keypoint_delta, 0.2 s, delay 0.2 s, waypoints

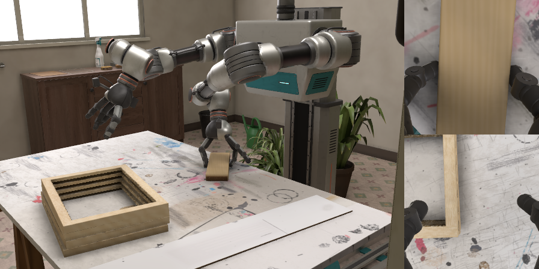R -308 327 1289, -49 84 -25, -48 -2 88, 95, tips 0 -57 145, 23 102 129, 0 56 146, -23 101 131. L 48 490 1430, -1 89 -45, -100 4 9, 66, tips 0 45 145, 23 -98 133, 0 -38 146, -23 -98 133. Base. Camera 511, -1 26 96, 100 2 0

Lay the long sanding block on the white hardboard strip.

R500499499501502501501502501t500500500i500499501m500500500r500502498 L501470500513499499483501501t500471495i500509507m500538489r500510507 B499500500
